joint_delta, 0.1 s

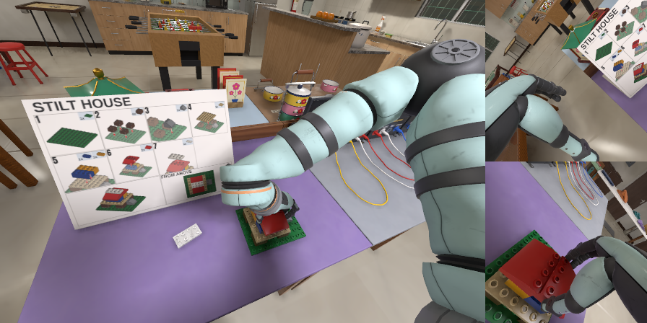R joints 128 59 -112 134 -120 116 -36, 390 -213 855, 0 0 -100, -1 -100 0, 58, tips 12 5 104, 17 75 105, 3 76 105. L joints -44 110 111 112 145 -120 82, 395 338 1154, 0 0 -100, -100 0 0, 81, tips 13 10 103, 18 -89 104, 3 -90 105. Torso joints 134. Base. Head -21 29. Camera 223 -31 1244, 65 -31 -69, -34 -93 10

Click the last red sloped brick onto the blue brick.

R498495502497501499502485t502526496i500482499m500491499 L500501500499499500499500 B500500500 E501500
